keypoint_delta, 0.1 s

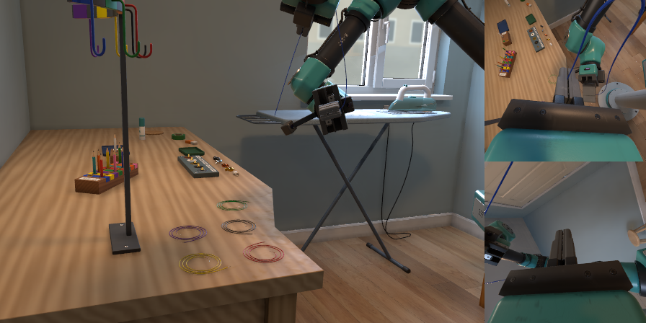R 173 90 839, -20 0 -98, 31 95 -6, 0. L 119 -76 863, 2 51 86, 93 30 -19, 0. Camera 1122, 1 22 97, 100 -3 0

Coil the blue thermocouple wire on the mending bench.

R519487496507496499494507502 L477516502511494503502493505
